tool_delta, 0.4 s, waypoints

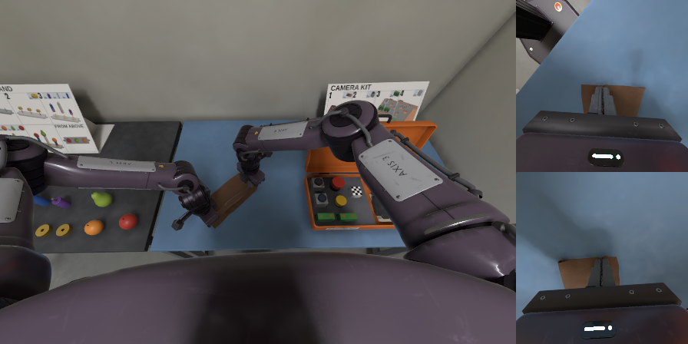R -27 706 372, 0 100 0, 70 0 -72, 2. L -185 706 221, 0 100 0, -69 0 72, 2. Base. Head -3 58. Camera 723, 0 85 52, 100 0 0

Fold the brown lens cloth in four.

R500500502500500500498 L500497502500500500498 B500500500 E500500
